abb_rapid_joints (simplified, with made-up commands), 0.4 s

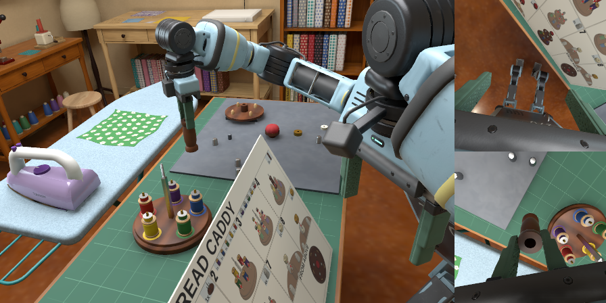R joints -37 107 92 88 96 -114 11, 466 -511 197, 0 0 -100, -10 99 0, 32. L joints 143 18 -64 102 -59 114 -83, 362 53 299, 0 0 -100, 0 -100 0, 110. Torso joints 357. Base. Camera 618 301 592, -25 -82 -52, -94 33 -7
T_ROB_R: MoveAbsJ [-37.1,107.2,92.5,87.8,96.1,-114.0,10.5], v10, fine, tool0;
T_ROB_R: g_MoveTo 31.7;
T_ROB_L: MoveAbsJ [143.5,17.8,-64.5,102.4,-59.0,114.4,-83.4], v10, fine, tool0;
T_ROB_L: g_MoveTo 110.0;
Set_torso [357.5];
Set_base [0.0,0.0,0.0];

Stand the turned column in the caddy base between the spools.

T_ROB_R: MoveAbsJ [-20.8,122.7,74.0,77.7,106.7,-110.7,14.7], v300, fine, tool0;
T_ROB_R: g_MoveTo 25.7;
T_ROB_L: MoveAbsJ [143.6,17.8,-64.4,102.3,-58.9,114.4,-83.4], v10, fine, tool0;
Set_torso [356.1];
